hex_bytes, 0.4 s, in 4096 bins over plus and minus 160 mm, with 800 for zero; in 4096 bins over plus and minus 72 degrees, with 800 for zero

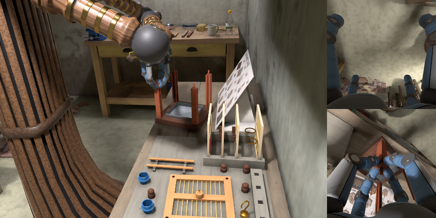R -62 467 1222, 2 100 0, 41 -1 91, 17, tips 0 -19 178, 19 1 178, -1 18 178, -17 -1 178. L -72 568 2072, 0 100 0, 62 0 -79, 195, tips 0 110 179, 110 0 179, 0 -110 179, -110 0 179. Camera 673, -3 44 90, 100 7 0

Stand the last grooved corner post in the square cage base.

7FB7FC7AB800800800E1180077F8238A97FF8357FE8B283C74A7FC83E802801800800800800000800800800800800800800800800800800800
